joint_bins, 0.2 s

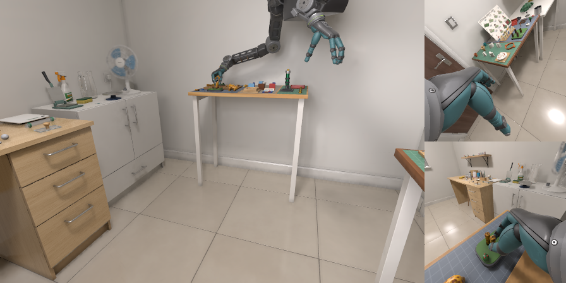R joints -25 28 33 81 88 -57 -32, 340 -524 874, 14 55 -82, 97 -22 1, 2, tips 15 34 124, 16 59 126, 7 44 68, -10 42 60. L joints -45 104 7 140 -124 91 -7, 272 409 1039, 7 -4 -100, 27 -96 6, 96, tips 15 12 123, 21 -106 124, 4 -106 125, -13 -107 122. Torso joints 526. Base. Camera 970 1143 1063, -30 -89 -34, -94 34 -3

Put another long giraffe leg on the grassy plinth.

130 128 127 125 128 128 126 0 128 128 128 128 128 128 128 128 128 128 128 128 128 128 128 128 128 128 128 255 128 128 128 128 128 128 128 128 128 128 128 128 128 128 128 128
